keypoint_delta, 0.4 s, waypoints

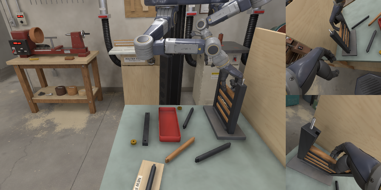R 409 375 750, 0 100 0, 100 0 -6, 17, tips 15 30 124, 24 63 125, 6 63 125, -10 40 66, -21 39 59. L 401 330 1011, 0 100 1, -49 -1 87, 33, tips 15 -23 124, 23 -71 125, 6 -70 125, -10 -41 66, -22 -39 59. Base. Camera 578, -1 47 88, 100 3 0

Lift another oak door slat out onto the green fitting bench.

R500500500518499499483499501t500508498i500494499m500495498r500500500l500500500 L500500500498500504503500496t500500500i500500500m500500500r500500499l500500500 B500500500
